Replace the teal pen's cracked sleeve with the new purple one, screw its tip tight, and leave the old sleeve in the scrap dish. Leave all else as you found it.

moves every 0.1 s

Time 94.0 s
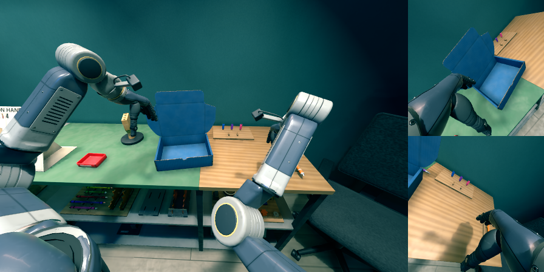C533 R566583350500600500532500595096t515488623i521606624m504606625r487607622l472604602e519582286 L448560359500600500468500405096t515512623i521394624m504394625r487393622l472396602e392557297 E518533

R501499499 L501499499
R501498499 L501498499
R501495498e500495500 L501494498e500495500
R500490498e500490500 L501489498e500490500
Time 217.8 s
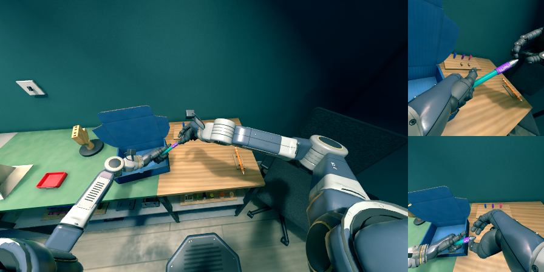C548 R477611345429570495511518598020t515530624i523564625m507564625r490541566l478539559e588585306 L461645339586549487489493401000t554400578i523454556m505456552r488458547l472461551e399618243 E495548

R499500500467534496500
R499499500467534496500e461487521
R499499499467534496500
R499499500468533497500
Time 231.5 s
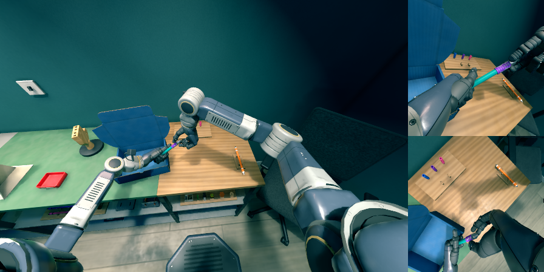C548 R473616345428569495567572519019t515530624i523564625m506563625r490540566l479539560e561582316 L462645339586549487489493401000t554400578i523454556m506457552r487459547l472461550e399618243 E495548

hold
R502500500499499500500t500505500i500495500m500495500
hold
R502500500499499501500i500495500m500495500
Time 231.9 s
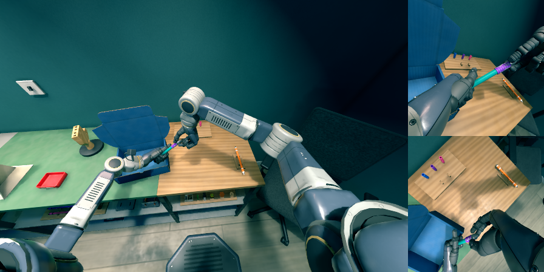C548 R473616346428569493567572519011t515533624i523559625m506559625r490540566l479539560e561582316 L462645339586549487489493401000t554400578i523454556m506457552r487459547l472461550e399618243 E495548

Rt500504500i500495500m500495500
R501500499500500500500t500499500i500495500m500499500
Ri500495500
R501499499t501505499i500499500m500497499
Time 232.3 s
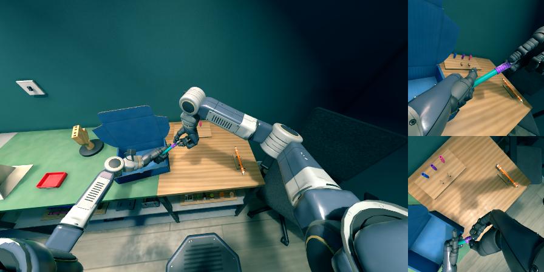C548 R473616346428568493566572519010t515532625i524555626m506558626r490540566l479539560e561582316 L462645339586549487489493401000t554400578i523454556m506457552r487459547l472461550e399618243 E495548

Rt501513497i499498499m500494498r500500498l500500498
Rt501516495i499496498m500493497r500500497
Rl501500497 Li500500501m499499501r500500502l500499501
Ri499493498m499492497r500500497
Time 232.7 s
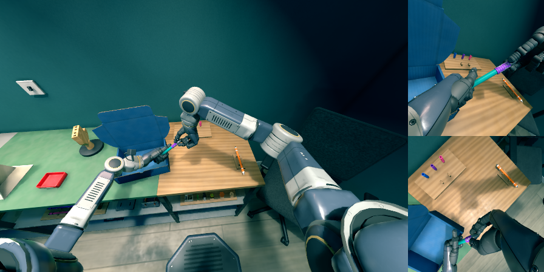C548 R473616346428569493566572519006t515536624i524556626m507558626r490540563l479539557e561582316 L462645339586549487489492401000t554400578i523454557m505457552r487459548l472461551e399618243 E495548

Ri498493497m499491496r500500497l501501497 Li500499500
R501500499502499500500t501513496 Li500499501m500499501r500500502l499499501
R501499499510491501500t501514496r500500497l500500498 Li500499498m500498500r500499497l499500497
R501499499519482502500t501515495i499494498l500500498
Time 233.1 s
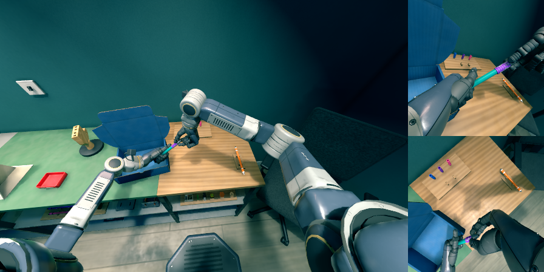C548 R474616346428569493565571528006t515535624i523555625m506557626r491540560l479540555e563583316 L462645339586549487489493401000t554400578i523454558m505456553r487459549l471461552e400618243 E495548

R501500498527474504500r500501497l500500498e525504494 Li500500501m500499501r500500502l500499501
R502500499534468504500t501516495l500501498 Li500500501r500500502l500499501
R502499499537465504500i498493498m500491496r499501498
R501499498537465505500t501518494i498492497m500490496r499501499l500501499e538512481 Li500500501m500499501r500500502l500499501
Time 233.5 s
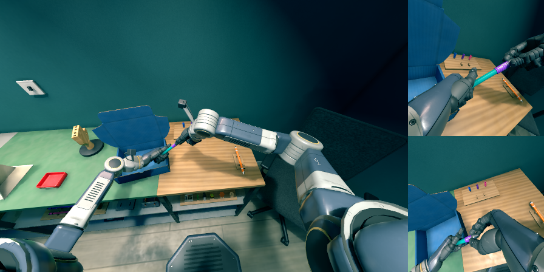C548 R474616346428569493536546582006t516536624i524555626m506557626r490541557l479540552e575586312 L462645339586549487489493401000t554400578i523454558m505456553r488459549l471461552e399618243 E495548

R501500498536465505500r499501499l500501499 Li500499497m500498499r500498497l500500497
R501500498536465505500m499490495r500502499e536507478
R501500499536466505500l500501499
R501500499536467505500 Li500500501m500499501r500500502l500499501
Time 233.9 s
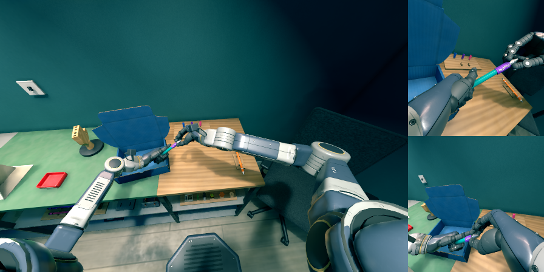C548 R473616345428569492477487596005t516535625i524555625m507556626r490543556l478542551e591589302 L461645339586549487489493401000t554400578i523454556m505456552r488458547l471461550e399618243 E495548

R501500500535468505500 Li500500501r500500502l500499501
R501500501534469504500
R501500502534468504500 Lm500499501r500500502l500499501
R500499501535466505500e480464520 Li500500501m500499501
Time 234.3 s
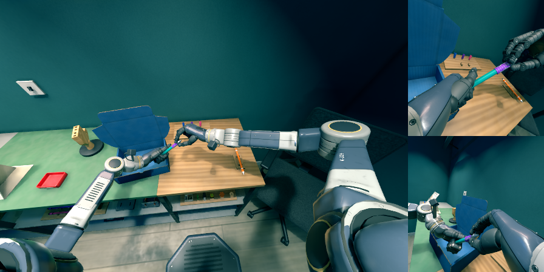C548 R474616346428569494440442554005t516535625i524555625m506556626r490543556l478542551e593571307 L461645339586549487489493401000t554400578i523454558m505456553r488459550l472461552e399618243 E495548

R500499500536465505500
R501499500536464504500 Li500499500r500499501l500499501
R500498499536464504500 Li500499500m500499501
R499499499537465504500t499518493 Lr500500502
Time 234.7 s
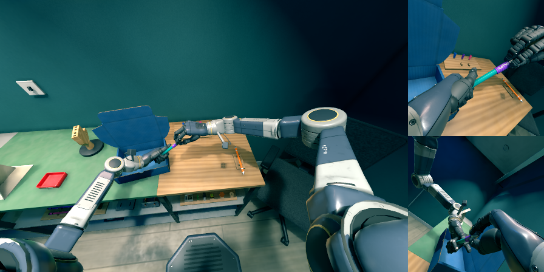C548 R474616346428569493432428489005t516535625i524555625m506556626r490543556l478542551e582566314 L462645339586549487489492401000t554400578i523453559m505456554r488459551l472460554e399618243 E495548

R499499500537465505500 Li501500496m500498498r500499495l500500495
R499498500536465504500e455496513
R499498500536465504500 Li500500497m500499498r500499496l500500497
R499497500537465504500 Li500499500m500499501r500500502l500499501
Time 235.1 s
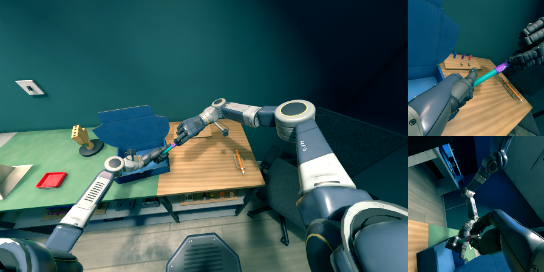C548 R474616346428569493467456416005t515536624i524555625m506557626r490543556l478542551e564564319 L462645339586550487489492401000t554400578i523454557m505456552r488459547l472461550e399618243 E495548

R499497499537465504500e458483505 Lm500499501r500499502l500499501
R499497499537465504500 Ll500499501
R499498499532469504500 Lr500499501l500499501
R499498499526476503500 Li500499498m500498499r499499497l500500497
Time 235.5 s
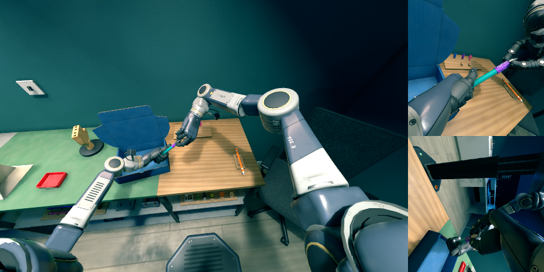C548 R474616346428569492515505401005t515536624i524555625m506557626r490543556l478542551e551556320 L462645339586549487489493401000t554400578i523453558m505456553r488458549l472461552e400618243 E495548

R500498499516485502500
hold
R501499499501499500500
R501499499 Li500499500m500499501r500500502l500499501
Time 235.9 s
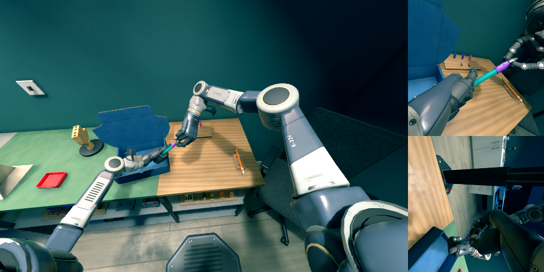C548 R474616346428569492525515404005t515536624i524555625m506557626r490543556l478542551e549553320 L462645339586549487489492401000t554400578i523454557m506456552r487459547l472462550e399618243 E495548

Rt500515495i498493498 Lr500499502
R501499499500501500500t500507498i499497499m500495498
R501499499499501500500t500499500i500501500m500501500 Li500499498m499498500r500499498l499499498
R501499499499501500500t500499500i500502500m500502500 Li500500498m499499500r500499498l500499499
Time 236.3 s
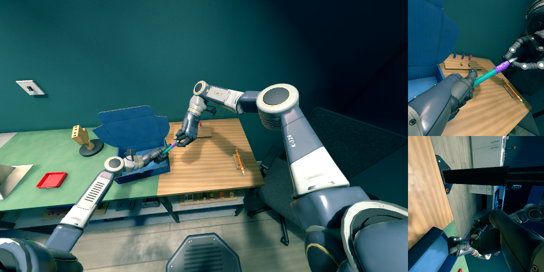C548 R474616346428569492524514404007t515535625i524556626m507558626r490543556l478542551e549553320 L462645339586549487489492401000t554400578i523454557m505456552r488459548l472461551e399618243 E495548

R500499499499501500500t500498500i500503500m500503500 Li500499500m500499501r500500502l500499501
R501499499493507499500t500496500i500503500m500503500 Li500499500r500499501l500499501
R501499498484516498500i500506499m500505499r500499502l500499501 Lm500499501r500499501
R502500498475525497500i500506499m500503499r500498506l501498505 Li500499500m500499501r500499501l500499501
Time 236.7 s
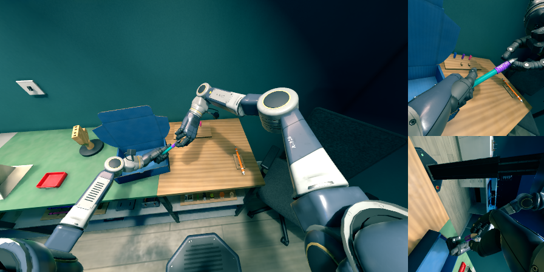C548 R474616346428569493507497400017t515531625i524562625m507563625r490542557l478541551e550556320 L462645339586549487489492401000t554400578i523454557m505456553r488459549l472461552e400618243 E495548

R502500499468531497500r500499505l500498504 Li500499498m500498499r500499497l500500497
R502500499464534497500i500501500r500499503l501498504e528520499
R502500499463535496500r500500502l501498503
R502499498464535496500r500500502l501499503
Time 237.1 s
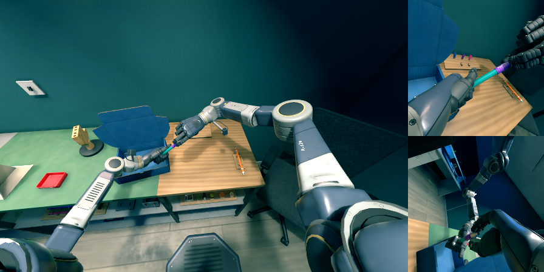C548 R474617346428569493457448426019t515530625i524564625m507564625r490541562l479538557e563564319 L462645339586549487489493401000t554400578i523454556m506457552r488459546l472462550e400618243 E495548

R501499498464535497500r500500502e541507491
R501499498464535497500r500500502
R502500498464535496500r500500502l500500501
R502500498464535496500
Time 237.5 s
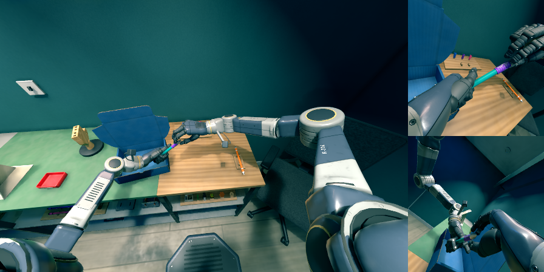C548 R474616346428569493431427495019t515530625i524564625m507564625r490541565l479538559e581566314 L462645339586549487489493401000t554400578i523454556m506457552r488459546l472462550e399618243 E495548

R501500498464535496500r500499502l500501501
R500499498464535496500
R500499498464535496500
R501500497465533495500
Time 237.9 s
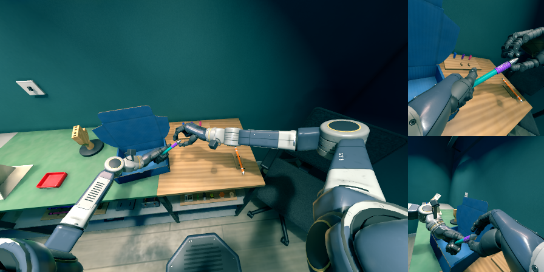C548 R474616346427568493446449567019t515530625i524564625m507564625r490540566l479539559e593570307 L461645339586549487489493401000t554400578i523454556m506457552r488459546l472462550e399618243 E495548

R500500497467531495500
R500500498468531496500e496550486
R501500499467532495500
R501500499466533495500e474522507
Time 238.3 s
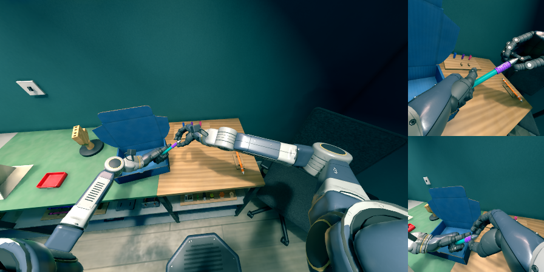C548 R474616346427568492480490597019t515530625i524564625m507564625r490540566l479539559e592589302 L461645339586549487489493401000t554400578i523454556m506457552r488459546l472462550e399618243 E495548

R500500499465534495500
R500500500464534495500e463495522
R499500500464534494500
R499499500464535494500e459484522
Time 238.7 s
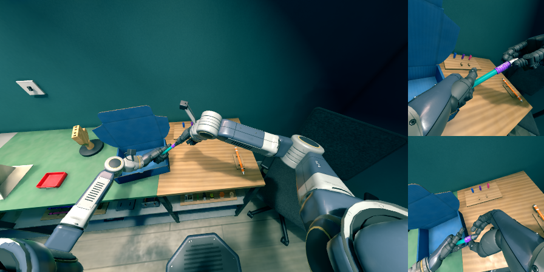C548 R474616346427568492537549579019t515530625i524564625m507564625r490540566l479539559e577589310 L462645339586549487489493401000t554400578i523454556m506457552r488459546l472462550e399618243 E495548

R499499499464535495500
R500498499466532495500e465488513
R500499500472526496500e474485510
R500498500480519497500
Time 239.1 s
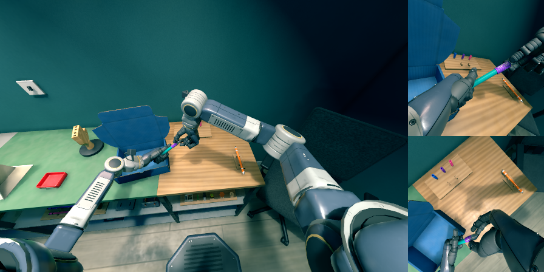C548 R474616346427568493565572526019t515530625i524564625m507564625r490540566l479539559e563583316 L462645339586549487489493401000t554400578i523454556m506457552r488459546l472462550e400618243 E495548

R500499500490509498500
hold
R501499499
hold
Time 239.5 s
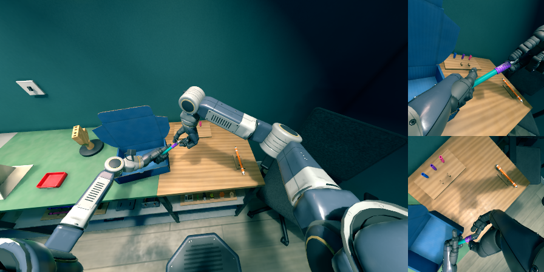C548 R473616346428569492567572519019t515530625i524564625m507564625r490540566l479539559e560582316 L462645339586549487489493401000t554400578i523454556m506457552r488459546l472462550e400618243 E495548

Rt500506500i500496500m500495500
R501500499501500501500
R501500499501499501500t500506500i500496500m500495500
R502500499501499500500t500506500i500496500m500495500
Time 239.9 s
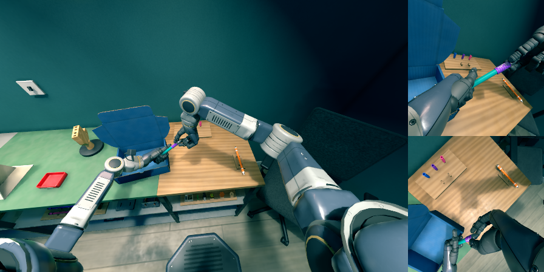C548 R474616346427568492566572520010t515535625i524560625m507560626r490540566l479539559e561583316 L462645339586549487489493401000t554400578i523454556m506457552r488459546l472462550e400618243 E495548

R501500499502499500500t500500499i500496501m499500500
R501499499t500500499i500496500
R501499499504496501500i500494500m500501499 Li500500501m500499501r500500503l500499501
R501500499513488502500t500505499i499498499m500497499
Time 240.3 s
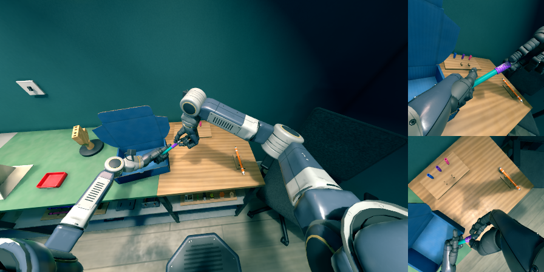C548 R474616346427568493564571528009t515534625i524555626m506560625r490540566l479539559e562583316 L462645339586549487489493401000t554400578i523454557m506457552r488459548l472461550e400618243 E495548

R501500499522480502500t501510498i499497499m500495499r500500498l500500499e520502496 Li500499499m500498501r500499499l500499499
R502499498530472503500t501509498i499499499m500496499r500500497l500500497
R502499498535467504500t501509498i499497499e535508488
R502500499536465505500t500510497i499496498m500495498r500500497l501501497
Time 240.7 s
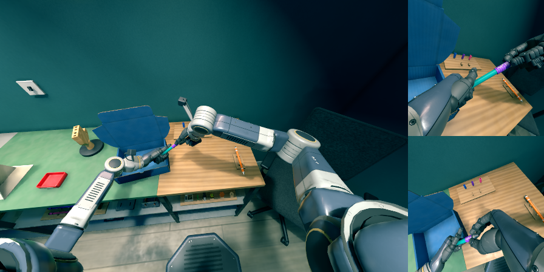C548 R474616346428569493536547581007t516536625i524556626m506559626r490540563l479539557e573585313 L462645339586549487489493401000t554400578i523454557m506456552r488459547l472461550e400618243 E495548

R501500499536465505500t500511497i499495498r500500497e538512480 Li500499500m499499501r500499501l500499501
R501500499537466505500t500512496i499495498m500494497r500500497l501501498 Lr500499502
R501499499537466504500t500513495i499495498r500500497l500500498e534505479
R501499499536466504500t500514495i499494498m500493497l500500498 Lm500499501l500499501
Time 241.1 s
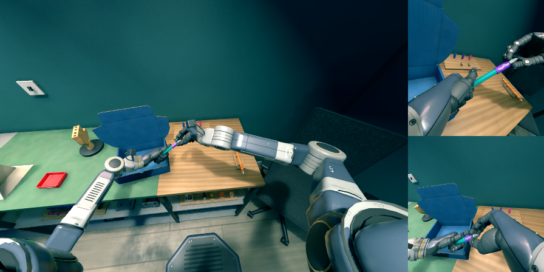C548 R473616345428569492484495599006t515537624i524556625m507559625r491540560l479540554e589589303 L461645339586549487489493401000t554400578i523453558m505456553r488458549l472461551e399618243 E495548

R501500499535467505500r500501497l500500498 Li500499500r500500501
R501500501534468505500t500513496m499493497l500501498 Li500499498m500498499r499499497l499500497
R502500502534469505500
R501499501534467505500r499501499l500501499
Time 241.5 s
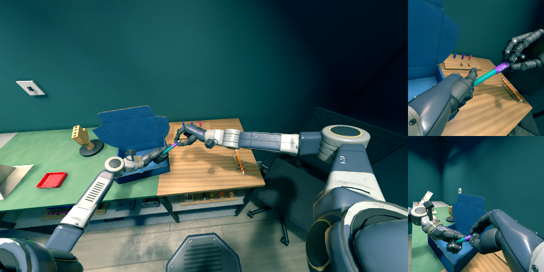C548 R474617346428569493444447564006t515537624i524556625m506559625r491541557l479541552e594574305 L461645339586549487490492401000t554400578i523454557m505456552r487459547l471462550e399618243 E495548

R501499500535466505500e479471518 Li500499500m500499501r500500502l500499501
R500498500536465504500 Lr500499502
R500499500537465504500r500501499l500500499 Lm500499501
R500499500537465505500 Lr500499501l500499501
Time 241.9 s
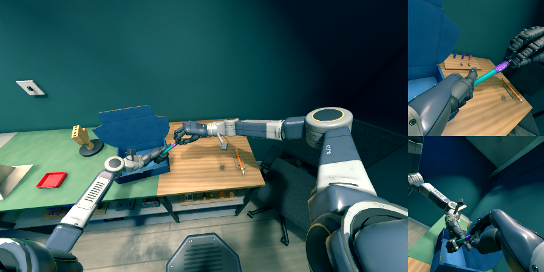C548 R474616346428569493431428501005t515537624i524555625m506559625r490542557l478542551e584565313 L462645339586549487489492401000t554400578i523453558m505456553r487459548l471461551e399618243 E495548

R500499500536465504500 Li500499497m500498499r500498497l500499497
R499498500536465504500
R499498500536465504500
R499498500536465504500
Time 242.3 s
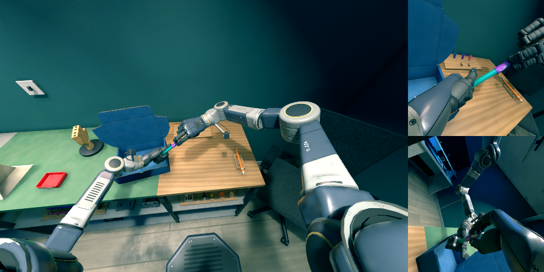C548 R474616346428569493454444431005t515537624i524556625m506559625r490542556l478542551e567565318 L462645339586549487489492401000t554400578i523454556m505456552r488458546l472461549e399618243 E495548

R499498500537465504500e455487506
R499498499537466504500
R499497499535467504500
R500498499530471503500t499508497i499496498m500494497r500501500
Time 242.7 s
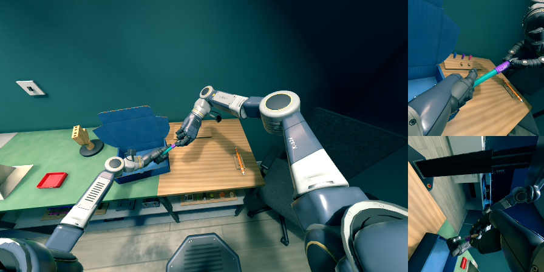C548 R474616346427568493509499400005t515537624i524556625m506559625r490542556l478542551e552558320 L462645339586549487489492401000t554400578i523454556m505457551r488458546l472461549e400618243 E495548

R500498499523478503500
R501498499513488502500 Li500499500m500499501r500499502l500499501
Rt499509497i499497499m500495498
Li500499499m500497501r500499499l500499499
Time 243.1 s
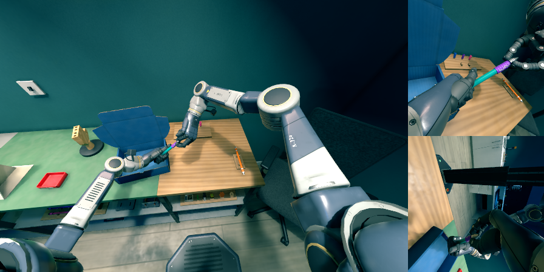C548 R474616346427568493524515404006t515536624i524556625m506559625r490543556l478542551e549553320 L462645339586549487489493401000t554400578i523454557m505457552r488458548l472461550e400618243 E495548

R501499499500500499500 Lm500498500
hold
hold
hold
hold
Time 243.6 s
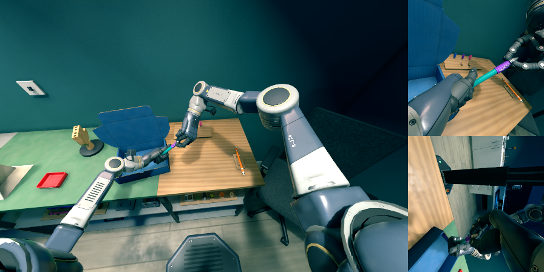C548 R474616346428569493524515404006t515536624i524556625m506559625r490543556l478542551e549553320 L462645339586549487489493401000t554400578i523454556m506457552r488459546l472461549e400618243 E495548

R502499498
hold
hold
Rt500507498i499497499m500496498
R502498498499501500500t500502500i500499500m500498500
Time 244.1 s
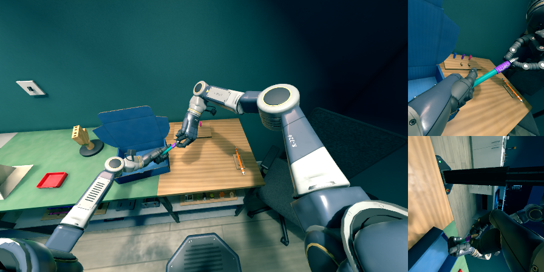C548 R474616346428569493524515404007t515536624i524556625m506559625r490543556l478542551e549553320 L462645339586549487489493401000t554400578i523454556m506457552r488459546l472461549e400618243 E495548

Rt500499500i500501500m500501500
R501499499498502500500t500498500i500502500m500502500
R501499499490510499500t500497500i500504500m500503500
R501499499481518498500t500496500i500504500m500504500
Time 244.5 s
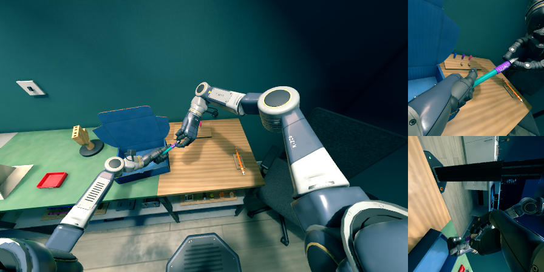C548 R474616346428569493513503401013t515533625i524560625m506562626r490543556l478542551e550555320 L462645339586549487489493401000t554400578i523454556m506457552r488459546l472461549e400618243 E495548

R502500499473526498500i500504500m500502500e513518501 Le500501502
R502500498467532497500i500502500
R502500498464535496500i500502500r500499502l500499501
R502499498463535496500r500500504l501498505
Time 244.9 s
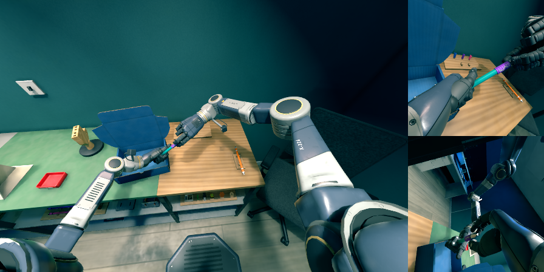C548 R474616346428569493465455418017t515531625i524563625m506563626r490542557l478541551e560562320 L462645339586549487489493401000t554400578i523454556m506457552r488459546l472461549e400618243 E495548

R502499498463535497500i499501500r500499504l500499504
R501500499464535497500r500498506l501498504e540508490
R501500499464535496500r500498505l500499504
R501500498464535496500r500499504l501499504
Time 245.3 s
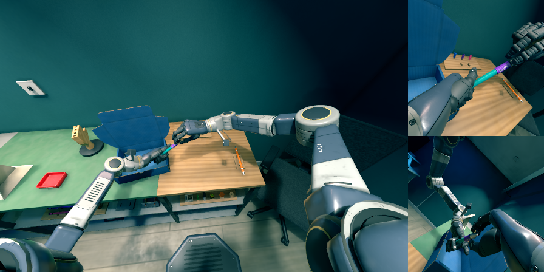C548 R474616346428569493433428481018t515531625i523563625m506563626r490540564l478539557e578565315 L462645339586549487489493401000t554400578i523454556m506457552r488459546l472461549e399618243 E495548

R501500498464535496500
R501499498464535496500r500500502e528502486
R501499498464535496500
R500500498464535496500l500500501
